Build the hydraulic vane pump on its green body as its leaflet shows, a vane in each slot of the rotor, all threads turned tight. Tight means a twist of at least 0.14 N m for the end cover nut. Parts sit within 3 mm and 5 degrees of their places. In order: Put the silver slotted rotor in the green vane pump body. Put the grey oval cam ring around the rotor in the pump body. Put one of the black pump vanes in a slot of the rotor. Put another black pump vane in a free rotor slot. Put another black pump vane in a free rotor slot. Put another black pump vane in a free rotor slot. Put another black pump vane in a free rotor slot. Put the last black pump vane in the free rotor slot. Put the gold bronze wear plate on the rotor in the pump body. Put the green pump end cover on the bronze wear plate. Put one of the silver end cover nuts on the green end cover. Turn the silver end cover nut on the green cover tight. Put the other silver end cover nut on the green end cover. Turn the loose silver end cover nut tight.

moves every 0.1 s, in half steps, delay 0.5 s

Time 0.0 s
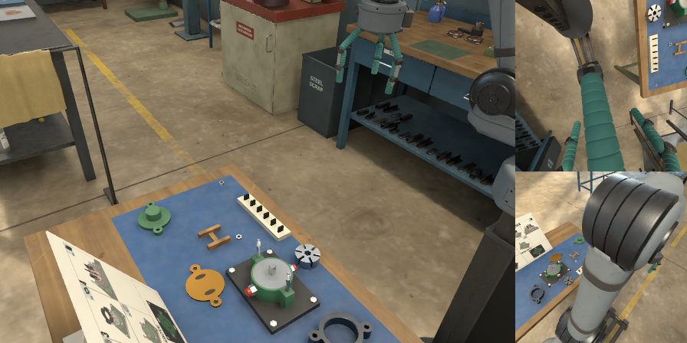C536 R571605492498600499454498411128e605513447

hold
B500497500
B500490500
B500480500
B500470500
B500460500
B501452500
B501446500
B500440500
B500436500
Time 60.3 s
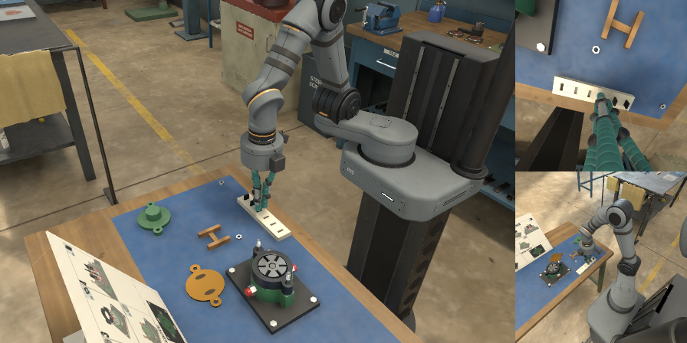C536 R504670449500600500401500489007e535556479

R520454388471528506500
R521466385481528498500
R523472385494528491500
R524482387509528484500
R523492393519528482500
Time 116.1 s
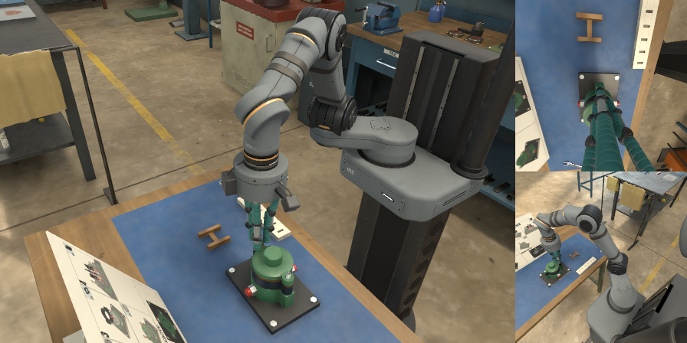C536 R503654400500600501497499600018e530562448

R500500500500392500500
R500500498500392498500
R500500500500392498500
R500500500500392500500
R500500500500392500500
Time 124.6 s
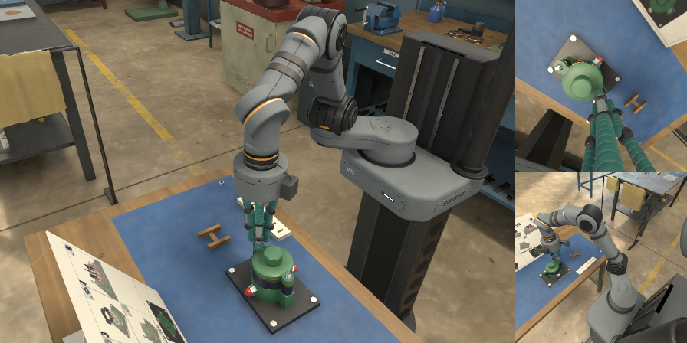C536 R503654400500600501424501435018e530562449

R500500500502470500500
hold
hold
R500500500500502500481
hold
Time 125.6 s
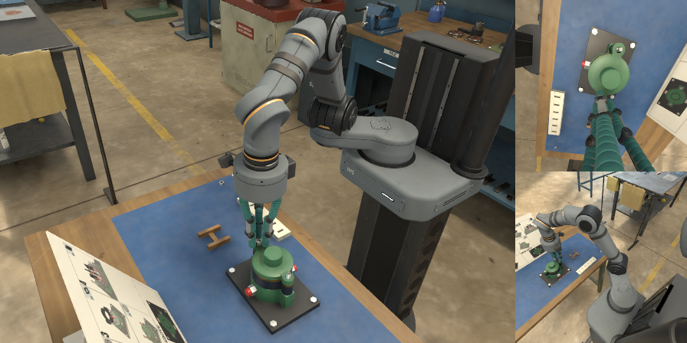C536 R503654400500600502506502400013e530562448

hold
R500500500498502500500
R500500500500536500500
R500500500500578500500
R500500500500602500500
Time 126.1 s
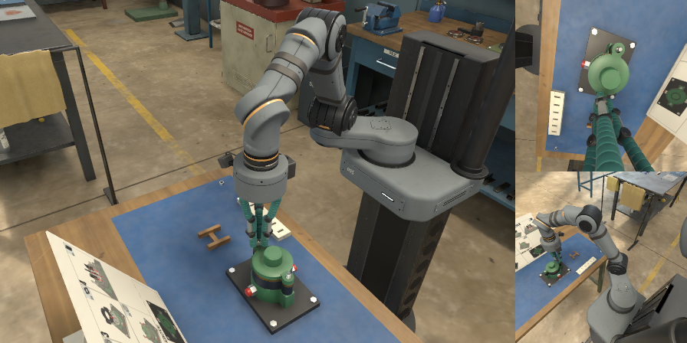C536 R503654400500600502506502400011e530562448

R500500500500606500500
R500500500500608502500e498508500
R500500500500608502500
R500500500500606500500
R500500500500608500500
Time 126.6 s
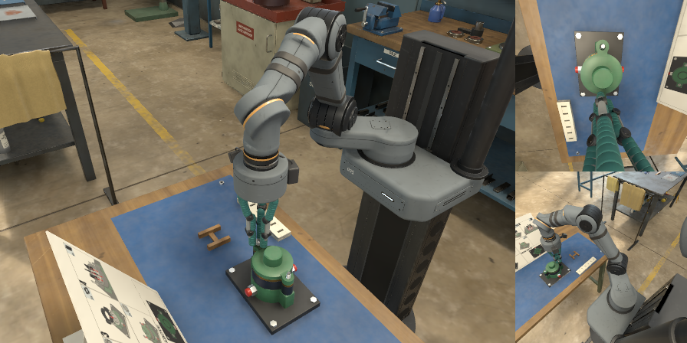C536 R503654400500600501459501409011e530562448

R500500500500608500500
R500500500500608500500
R500500500500608502500
R500500500500608502500
R500500500500606500500
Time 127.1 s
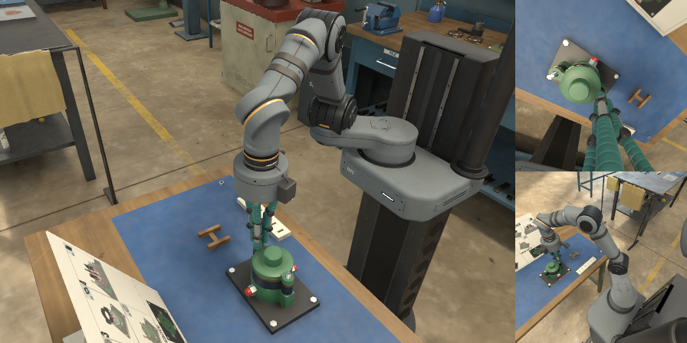C536 R503654400500600502401500485011e530562448

R500500500500606500500
R500500500500606502500
R500500500500608502500e501504504
R500500500500608502500
R500500500500608500500
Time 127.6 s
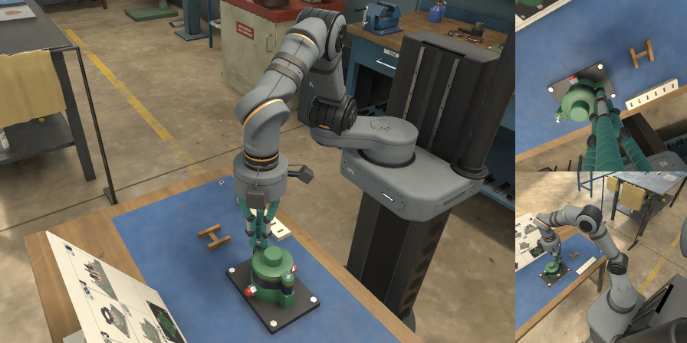C536 R503654400500600501434499575011e530562448

R500500500500608500500
R500500500500608502500
R500500500500608502500
R500500500500608502500
R500500500500608502500e500504502
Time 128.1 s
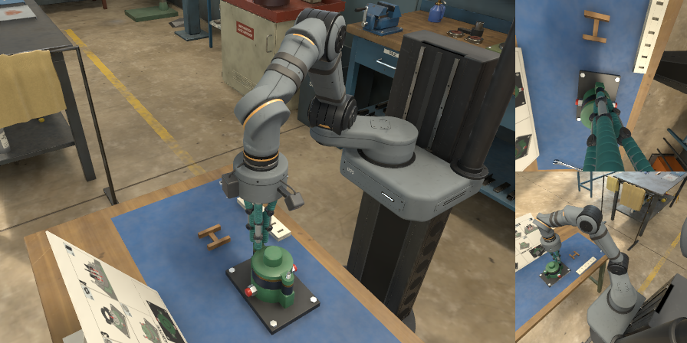C536 R503654400500600501527499596011e530562448

R500500500500606500500
R500500500500606500500
R500500500500606500500
R500500500500572500500
R500500500502530500500
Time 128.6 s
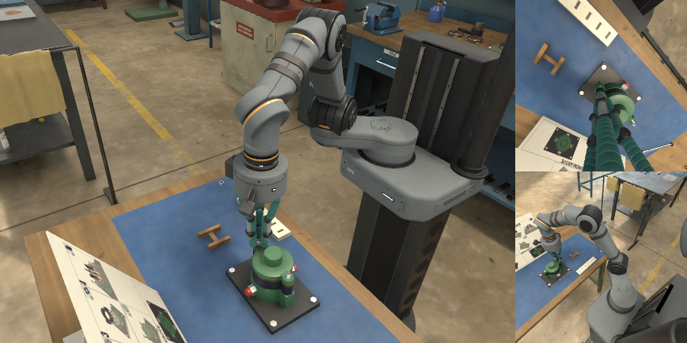C536 R503654400500600501596500529011e530562449

hold
hold
R500500500500498500510
R500500500500500500507
R500500500500500500500
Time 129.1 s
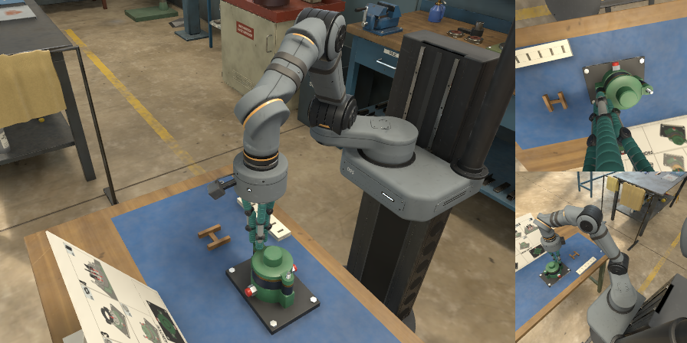C536 R503654400500600501591500459011e530562449

hold
R500500500500496500500
R500500500500464500500
R500500500500422500500
R500500500500398500500
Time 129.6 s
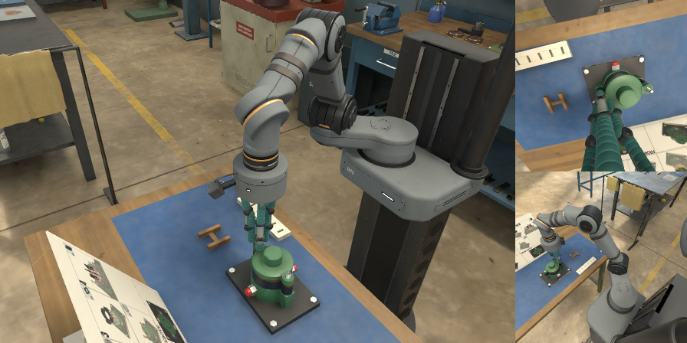C536 R503654400500600501591500458018e530562448

R500500500500392500500
R500500500500392498500
R500500500500392498500
R500502500500392498500
R500500500500392500500e501504504
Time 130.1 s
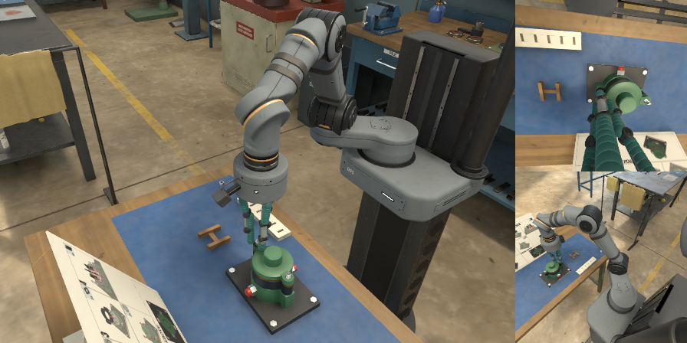C536 R503654400500600501600500505018e530562448

R500500500500390500500
R500500500500392498500
R500500500500392498500
R500500500500392500500
R500500500500392500500
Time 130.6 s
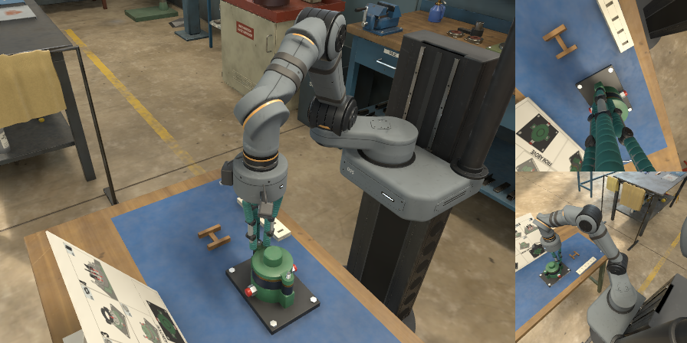C536 R503654400500600502549499587018e530562448

R500500500500392498500
R500500500500392498500
R500500500500392498500
R500500500500390500500
R500500500500392500500
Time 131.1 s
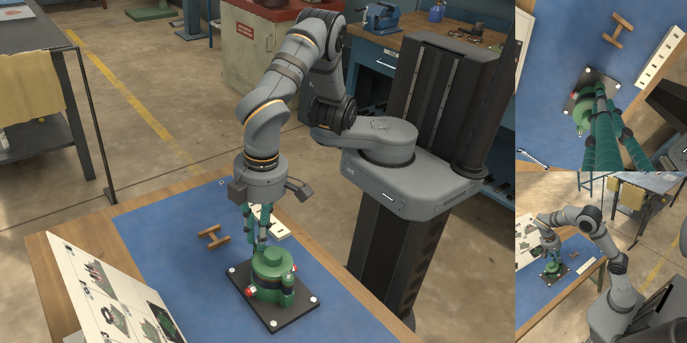C536 R503654400500600501452499588018e530562448

R500500500500392500500
R500500500500392500500e498506502
R500500500500392500500
R500500502500392498500
R500500500500392498500
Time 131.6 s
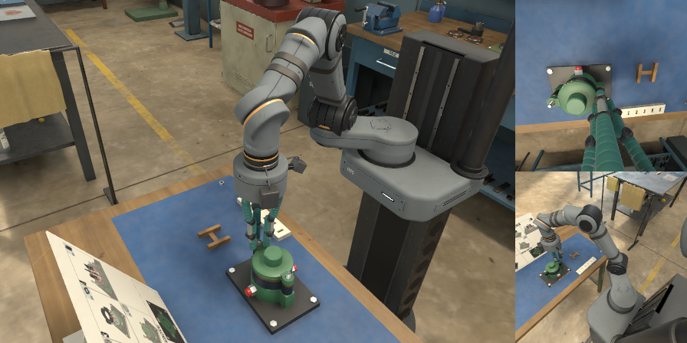C536 R503654400500600501400500506018e530562448

R500500500500392500500
R500500500500392500500
R500500500500394500500
R500500500500428500500
R500500500500470500500
